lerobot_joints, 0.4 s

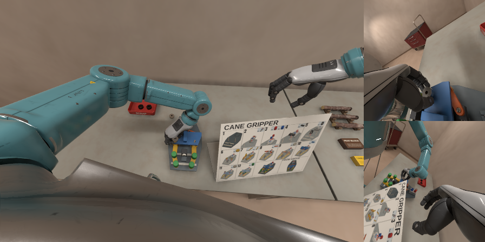R joints 86 57 -74 100 110 -70 -39, 464 -210 1112, 1 0 -100, 19 98 0, 44, tips 15 17 124, 24 76 125, 7 76 125. L joints 73 13 -103 82 91 -102 -149, 352 120 872, 0 0 -100, 75 -66 0, 22, tips 15 -27 124, 24 -64 125, 7 -64 125. Torso joints 382. Base. Head 16 57. Camera 111 19 1425, 52 15 -84, 27 -96 0
{"right_j1.pos": 85.6, "right_j2.pos": 56.7, "right_j3.pos": -73.8, "right_j4.pos": 99.6, "right_j5.pos": 109.5, "right_j6.pos": -69.9, "right_j7.pos": -39.5, "right_grip.pos": 46, "right_thumb_x.pos": 15.0, "right_thumb_y.pos": 17.4, "right_thumb_z.pos": 124.4, "right_index_x.pos": 23.7, "right_index_y.pos": 76.2, "right_index_z.pos": 125.2, "right_middle_x.pos": 6.8, "right_middle_y.pos": 75.9, "right_middle_z.pos": 125.2, "left_j1.pos": 73.2, "left_j2.pos": 13.2, "left_j3.pos": -102.8, "left_j4.pos": 82.0, "left_j5.pos": 90.6, "left_j6.pos": -102.1, "left_j7.pos": -148.7, "left_grip.pos": 23, "left_thumb_x.pos": 14.6, "left_thumb_y.pos": -27.0, "left_thumb_z.pos": 123.8, "left_index_x.pos": 24.2, "left_index_y.pos": -63.6, "left_index_z.pos": 124.8, "left_middle_x.pos": 6.5, "left_middle_y.pos": -64.2, "left_middle_z.pos": 125.2, "t1.pos": 382.3, "forward.pos": 0.0, "left.pos": 0.0, "turn_left.pos": 0.0, "pan.pos": 16.0, "tilt.pos": 57.3}

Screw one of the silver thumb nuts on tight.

{"right_j1.pos": 85.6, "right_j2.pos": 56.7, "right_j3.pos": -73.8, "right_j4.pos": 99.5, "right_j5.pos": 109.5, "right_j6.pos": -69.9, "right_j7.pos": -39.5, "right_grip.pos": 45, "right_thumb_x.pos": 15.3, "right_thumb_y.pos": 17.0, "right_thumb_z.pos": 124.3, "right_index_x.pos": 23.7, "right_index_y.pos": 76.0, "right_index_z.pos": 125.2, "right_middle_x.pos": 6.7, "right_middle_y.pos": 76.6, "right_middle_z.pos": 125.0, "left_j1.pos": 72.2, "left_j2.pos": 14.5, "left_j3.pos": -100.4, "left_j4.pos": 80.4, "left_j5.pos": 93.1, "left_j6.pos": -101.3, "left_j7.pos": -143.4, "left_grip.pos": 24, "left_thumb_x.pos": 14.6, "left_thumb_y.pos": -25.8, "left_thumb_z.pos": 123.9, "left_index_x.pos": 24.2, "left_index_y.pos": -64.8, "left_index_z.pos": 124.8, "left_middle_x.pos": 6.5, "left_middle_y.pos": -65.4, "left_middle_z.pos": 125.3, "t1.pos": 382.3, "forward.pos": 0.0, "left.pos": 0.1, "turn_left.pos": 0.0, "pan.pos": 15.9, "tilt.pos": 57.3}
